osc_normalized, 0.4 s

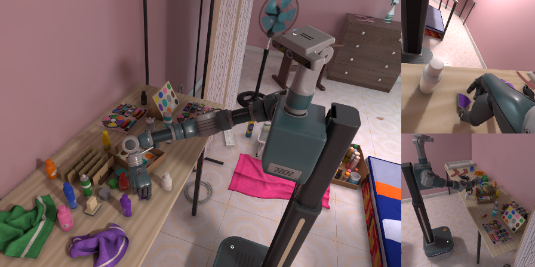R 533 135 28, 0 -1 -100, -75 66 -1, 27, tips 15 18 124, 15 76 125, 7 44 74, -10 40 66, -21 39 60. Base. Camera 124 842 988, 21 -76 -61, -94 -33 9

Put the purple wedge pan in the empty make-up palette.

[0.001, -0.001, -0.061, 0.000, 0.000, 0.000, 0.44, 0.000, 0.000, 0.000, 0.000, 0.000, 0.000, 0.000, 0.000, 0.000, 0.000, 0.000, 0.000, 0.000, 0.000, 0.000, 0.000, 0.000, 0.000]
